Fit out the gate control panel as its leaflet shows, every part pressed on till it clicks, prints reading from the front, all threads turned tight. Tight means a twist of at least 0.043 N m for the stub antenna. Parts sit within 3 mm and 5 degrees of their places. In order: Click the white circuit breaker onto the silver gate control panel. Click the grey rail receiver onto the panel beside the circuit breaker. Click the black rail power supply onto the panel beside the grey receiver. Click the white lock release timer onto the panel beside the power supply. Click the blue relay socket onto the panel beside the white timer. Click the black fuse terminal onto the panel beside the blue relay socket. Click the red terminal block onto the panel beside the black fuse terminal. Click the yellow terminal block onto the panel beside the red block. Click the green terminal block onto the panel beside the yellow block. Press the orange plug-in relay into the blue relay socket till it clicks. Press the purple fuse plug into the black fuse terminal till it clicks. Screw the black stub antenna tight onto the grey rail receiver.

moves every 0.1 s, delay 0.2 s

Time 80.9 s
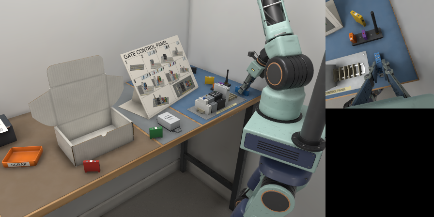C530 R606650562473591532577500564015e588514507

hold
hold
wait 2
R500500500500500500516
hold
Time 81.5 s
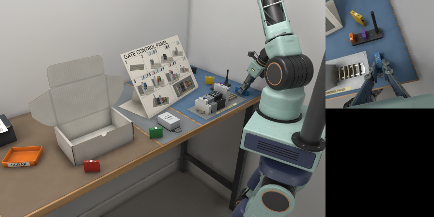C530 R606650562473591532577500564015e588513507

hold
hold
hold
R500499500
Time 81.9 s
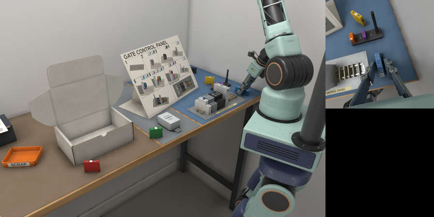C530 R606650562473591532577500564031e588513507

R500498500
R500494500500499499500
R500490500500496497511
R500488500500488494500
R500488501501478490524
